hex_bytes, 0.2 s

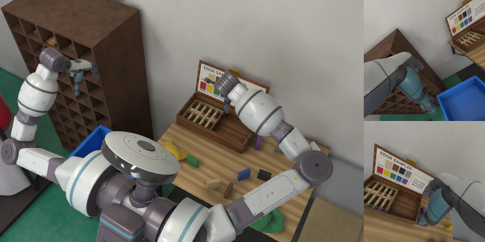R 230 1199 1105, 0 100 0, 65 0 76, 73, tips 22 11 153, 30 104 155, 6 104 154. L -460 1187 1230, 0 100 0, -52 0 -85, 119, tips 21 14 152, 30 -130 154, 6 -130 154. Base. Camera 1524, 0 77 64, 100 1 0

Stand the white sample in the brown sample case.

63E9108C57F88098A08B480084C8008007A88008007A8800800800800800800800000800800800800800800800800800800800800
